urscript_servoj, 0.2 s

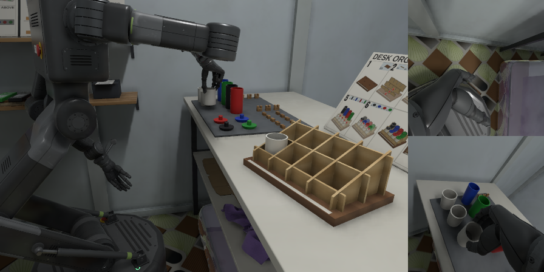R joints 83 33 -89 103 45 -61 70, 542 -43 864, 4 16 -99, 98 20 7, 48, tips 15 13 124, 24 76 125, 6 76 125, -10 43 56, -22 41 51. L joints -20 3 4 66 58 -22 50, 219 193 410, 46 -74 -48, -18 -61 77, 96, tips 15 12 123, 21 -106 124, 4 -106 125, -13 -107 122, -28 -104 102. Torso joints 246. Base. Camera -211 -1010 1091, 56 75 -34, 80 -60 -1
servoj([1.4516, 0.5798, -1.5527, 1.7905, 0.7904, -1.0592, 1.2302]) # right
rq_move(128) # right
set_thumb([0.015, 0.013, 0.124]) # right
set_index([0.024, 0.076, 0.125]) # right
set_middle([0.006, 0.076, 0.125]) # right
set_ring([-0.010, 0.043, 0.056]) # right
set_little([-0.022, 0.041, 0.051]) # right
servoj([-0.3527, 0.0569, 0.0697, 1.1498, 1.0202, -0.3764, 0.8653]) # left
rq_move(0) # left
set_thumb([0.015, 0.012, 0.123]) # left
set_index([0.021, -0.106, 0.124]) # left
set_middle([0.004, -0.106, 0.125]) # left
set_ring([-0.013, -0.107, 0.122]) # left
set_little([-0.028, -0.104, 0.102]) # left
set_torso([0.246])
set_base([0.000, 0.000, 0.0000])

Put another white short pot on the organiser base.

servoj([1.4493, 0.6084, -1.5475, 1.8156, 0.7903, -1.0644, 1.2381]) # right
rq_move(168) # right
set_thumb([0.016, 0.025, 0.123]) # right
set_index([0.023, 0.070, 0.124]) # right
set_middle([0.006, 0.069, 0.123]) # right
set_ring([-0.011, 0.043, 0.056]) # right
